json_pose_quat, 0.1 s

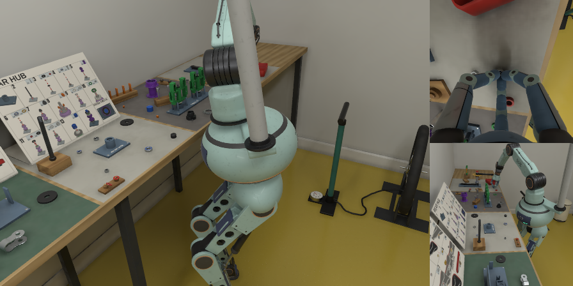R -179 -624 818, 7 -16 -98, -43 88 -18, 3, tips 0 -12 146, 7 4 144, -7 4 145. Base. Camera 54 1052 1428, -3 -86 -50, -100 6 -4
{"arm": {"position": [-0.179, -0.624, 0.818], "rotation": [0.019, -0.224, 0.971, -0.086], "gripper": 0.003, "thumb": [0.000, -0.012, 0.146], "index": [0.007, 0.004, 0.144], "middle": [-0.007, 0.004, 0.145]}, "base": [0.000, 0.000, 0.000]}

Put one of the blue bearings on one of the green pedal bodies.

{"arm": {"position": [-0.179, -0.624, 0.819], "rotation": [0.019, -0.224, 0.971, -0.085], "gripper": 0.000, "thumb": [0.000, -0.007, 0.144], "index": [0.002, 0.001, 0.142], "middle": [-0.001, 0.001, 0.141]}}
